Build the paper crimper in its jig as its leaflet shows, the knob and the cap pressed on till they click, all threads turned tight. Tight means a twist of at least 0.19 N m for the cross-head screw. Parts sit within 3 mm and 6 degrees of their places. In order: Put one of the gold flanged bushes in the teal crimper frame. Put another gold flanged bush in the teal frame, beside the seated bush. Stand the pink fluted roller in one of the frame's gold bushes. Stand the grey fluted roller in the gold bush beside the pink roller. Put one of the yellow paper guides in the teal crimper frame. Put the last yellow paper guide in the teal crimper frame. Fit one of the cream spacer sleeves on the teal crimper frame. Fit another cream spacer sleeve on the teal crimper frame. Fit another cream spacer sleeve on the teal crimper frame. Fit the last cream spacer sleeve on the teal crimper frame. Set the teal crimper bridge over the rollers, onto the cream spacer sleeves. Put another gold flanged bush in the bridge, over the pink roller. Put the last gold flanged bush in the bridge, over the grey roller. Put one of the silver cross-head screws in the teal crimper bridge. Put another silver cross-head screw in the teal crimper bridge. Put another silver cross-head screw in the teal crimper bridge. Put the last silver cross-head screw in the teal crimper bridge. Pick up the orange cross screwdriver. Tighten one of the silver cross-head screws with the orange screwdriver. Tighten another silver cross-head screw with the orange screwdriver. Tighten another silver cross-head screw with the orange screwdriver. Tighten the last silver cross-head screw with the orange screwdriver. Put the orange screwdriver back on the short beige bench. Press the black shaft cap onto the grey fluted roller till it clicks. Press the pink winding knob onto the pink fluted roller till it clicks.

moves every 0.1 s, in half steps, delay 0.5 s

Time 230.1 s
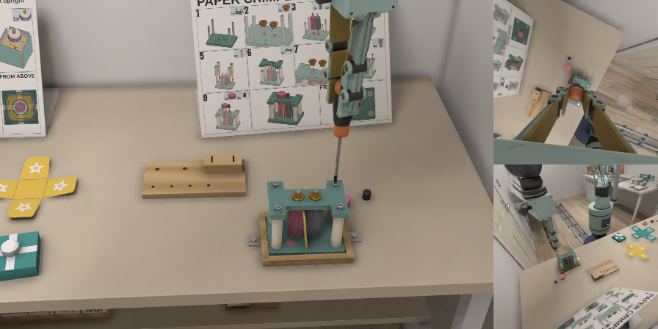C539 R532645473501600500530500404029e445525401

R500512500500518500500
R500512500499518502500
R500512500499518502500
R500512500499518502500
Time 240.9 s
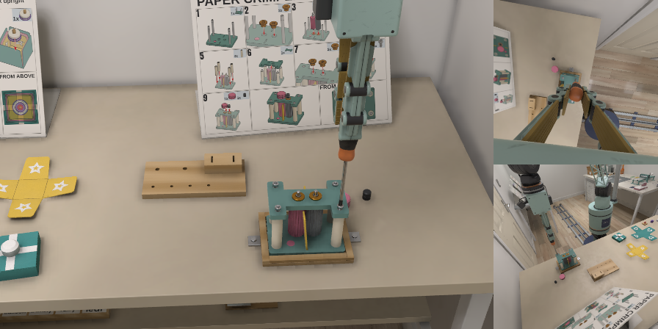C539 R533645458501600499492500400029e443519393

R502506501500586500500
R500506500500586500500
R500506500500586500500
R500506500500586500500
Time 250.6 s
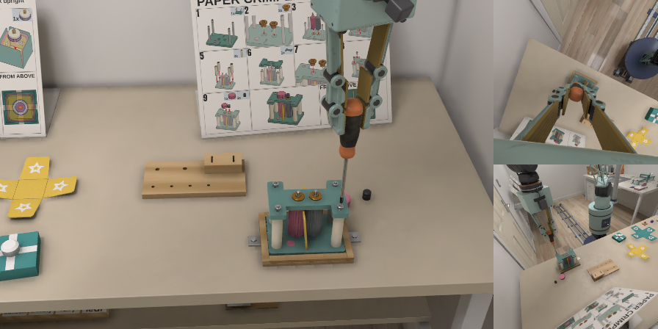C539 R533644459500600500413500451029e444520393

R499500497500414500500
R499500497500414500500
R499500497500416500500
R500500500500416500500
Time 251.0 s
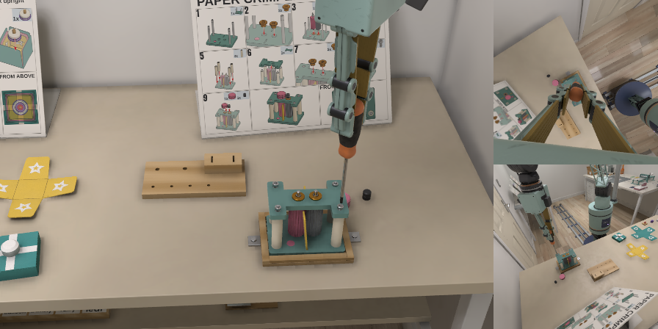C539 R533644458500600500457500410029e444520393

R500498500500414500500
R501498498500414500500
R499500497500416500500
R501500498500416500500
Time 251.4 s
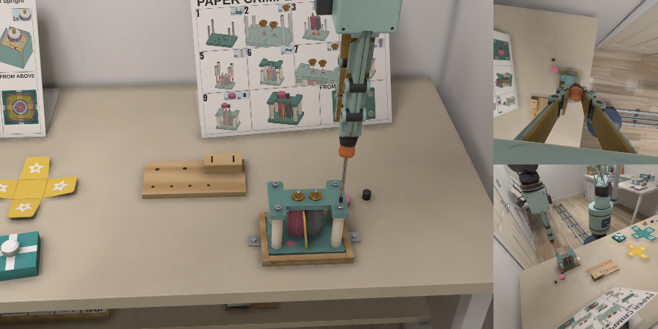C539 R533644458500600500518500402029e443519392

R501500498500416500500
R501500498500414500500
R501500498500414500500
R503500499500414500500
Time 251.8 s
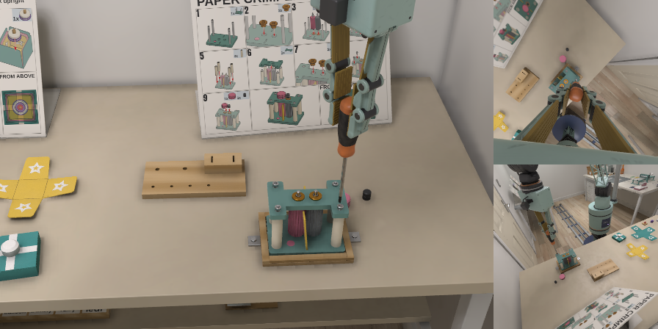C539 R533644458500600500571500430029e443519392

R503500499500416500500
R502500501500416500500
R500498500500414500500
R500502500498422499500
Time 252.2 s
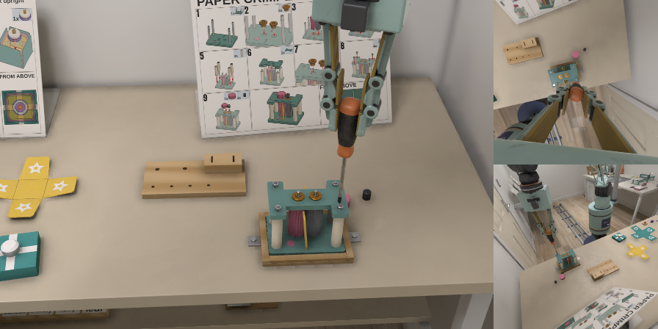C539 R533644458500600500599500484029e443519392

R502512501500440500500
R502518501
R501512498500524500500
R498512499500566500500
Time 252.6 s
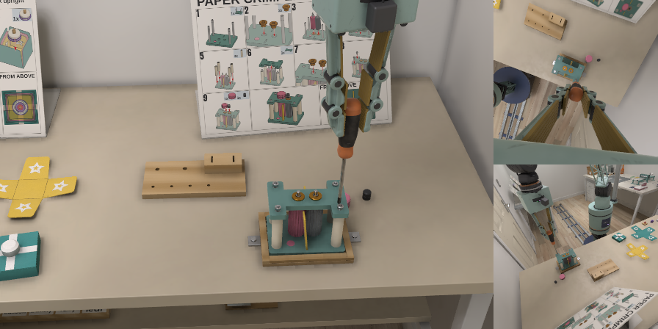C539 R533644458500600500590500543029e444519392

R498512499498584499500
R497512501500586500500
R497512501500586500500
R497512501500586500500
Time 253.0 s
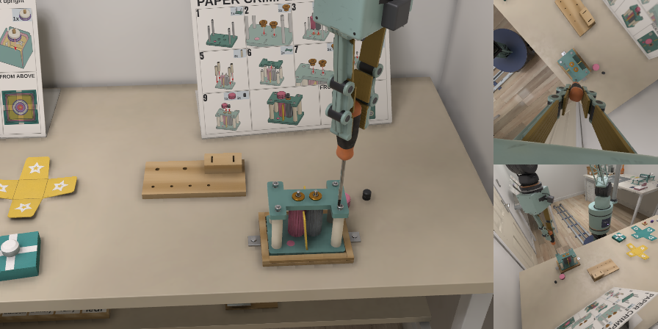C539 R534645458500600500571500571029e444520392

R499512502499586502500
R499512502499586502500
R499512502500586500500
R497512501500586500500
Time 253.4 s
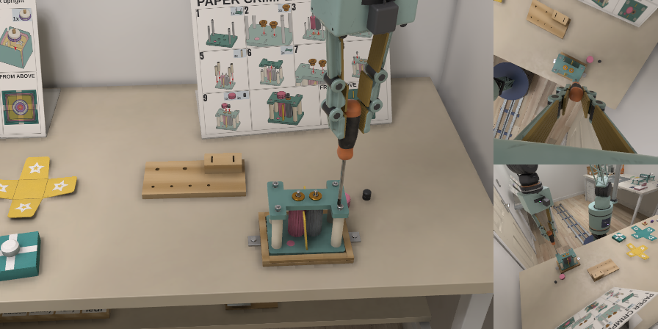C539 R533645457500600500598499520029e443519392

R497512501500586500500
R500512500501586503500
R499512502501586503500
R499512502501586503500
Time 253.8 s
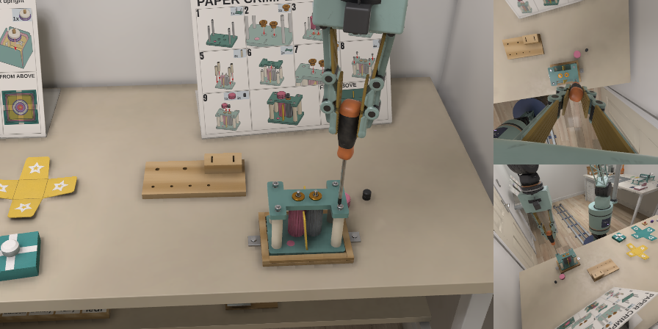C539 R533645458501600500592499461029e443519392

R498512503499586502500
R499512502499586502500
R501512503501586503500
R500512500502586501500
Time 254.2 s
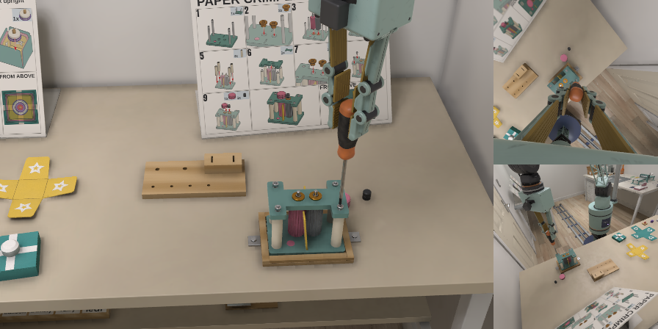C539 R533645458501600500554500416029e443519392

R501512503502586501500
R499512502502586501500
R501512503502586501500
R502512501502586501500
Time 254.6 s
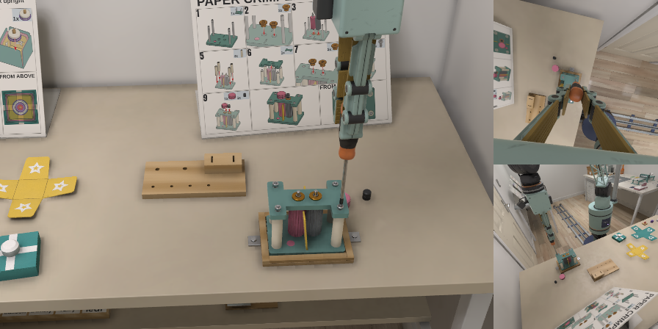C539 R533645458501600499497499400029e443520393

R502512501502586501500
R502512501502586501500
R500512500502586501500
R502512501502586501500
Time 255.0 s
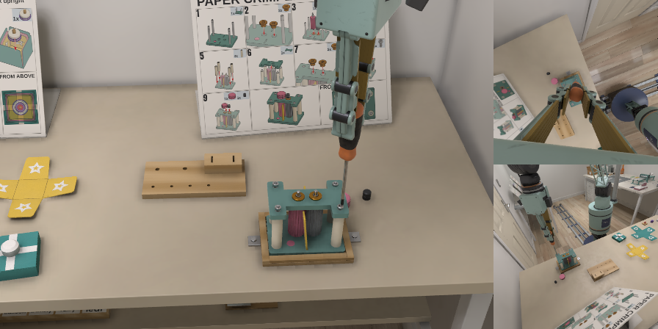C539 R533645458501600499441500420029e444520393

R502512501502586501500
R500512500500586500500
R500512500501588498500
R500512500501590498500
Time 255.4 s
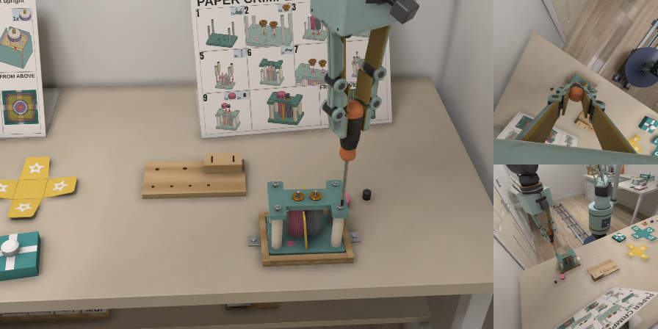C539 R533645458500600499405500467029e444520393

R501512498502580501500
R501512498502548501500
R500512500
hold
